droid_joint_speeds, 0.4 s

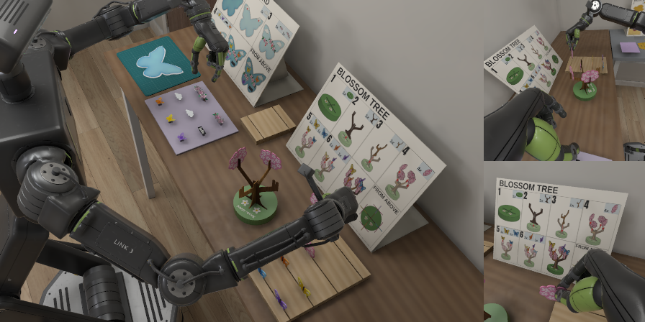R joints 60 45 -34 63 87 -71 4, 621 -309 164, -9 54 -84, 99 15 -1, 0, tips 15 39 125, 17 52 126, 6 44 64, -10 42 58, -22 41 52. L joints 67 43 -42 95 101 -87 8, 463 134 254, -37 -29 -88, -65 76 3, 29, tips 15 -17 124, 15 -77 126, 6 -43 74, -10 -40 66, -21 -39 59. Torso joints 443. Base. Camera 207 -916 1144, 21 62 -76, 94 -33 0

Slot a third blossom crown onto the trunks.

[-0.09, 0.28, 0.09, 0.90, 0.15, -0.18, 0.51, 1.00, 0.000, 0.000, 0.000, 0.000, 0.000, 0.000, 0.000, 0.000, 0.000, 0.000, 0.000, 0.000, 0.000, 0.000, 0.000, 0.00, 0.00, 0.00, 0.00, 0.00, 0.00, 0.00, 0.70, 0.000, 0.000, 0.000, 0.000, 0.000, 0.000, 0.000, 0.000, 0.000, 0.000, 0.000, 0.000, 0.000, 0.000, 0.000, 0.001, 0.000, 0.000, 0.000]
